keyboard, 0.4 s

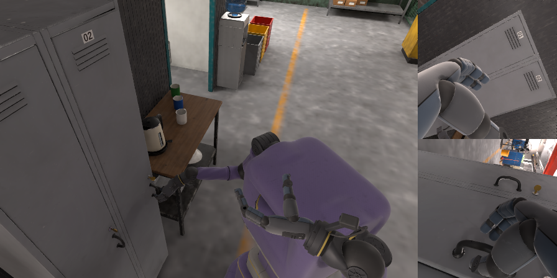R -237 1113 807, -79 54 29, -37 -3 -93, 37, tips 17 14 106, 26 66 107, 7 66 107. L 119 426 324, -28 -17 94, 94 -26 24, 83, tips 17 11 104, 26 -92 107, 7 -92 107. Camera 2018, 1 67 74, 100 -2 0

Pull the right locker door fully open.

R> a9 f5 w4 i2 l1
